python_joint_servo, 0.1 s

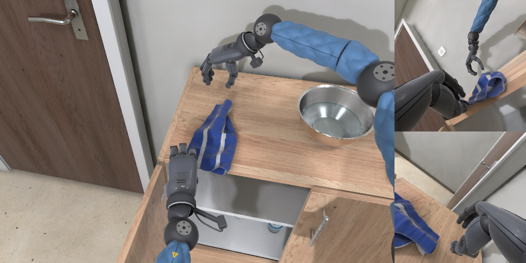R joints -42 121 44 53 135 -50 -36, 689 -571 872, 7 1 -100, 97 23 7, 41, tips 17 18 123, 26 76 125, 6 75 124, -15 76 121. L joints 87 -12 -89 61 -30 -18 102, 634 -315 823, 44 -66 -62, -34 52 -79, 12, tips 17 -33 123, 25 -62 125, 6 -62 125, -14 -62 121. Torso joints 157. Camera 339 95 1513, 36 -55 -75, -85 -52 -2
right.servo_j([-0.738, 2.106, 0.776, 0.931, 2.362, -0.869, -0.627])
right.gripper.move(0.041)
right.move_thumb(0.017, 0.018, 0.123)
right.move_index(0.026, 0.076, 0.125)
right.move_middle(0.006, 0.075, 0.124)
right.move_ring(-0.015, 0.076, 0.121)
left.servo_j([1.522, -0.211, -1.557, 1.071, -0.531, -0.313, 1.784])
left.gripper.move(0.012)
left.move_thumb(0.017, -0.033, 0.123)
left.move_index(0.025, -0.062, 0.125)
left.move_middle(0.006, -0.062, 0.125)
left.move_ring(-0.014, -0.062, 0.121)
torso.move(0.157)

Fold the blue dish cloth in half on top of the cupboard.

right.gripper.move(0.042)
right.move_ring(-0.016, 0.076, 0.121)
left.gripper.move(0.015)
left.move_thumb(0.017, -0.031, 0.124)
left.move_index(0.025, -0.062, 0.124)
left.move_middle(0.006, -0.063, 0.125)
left.move_ring(-0.014, -0.063, 0.121)
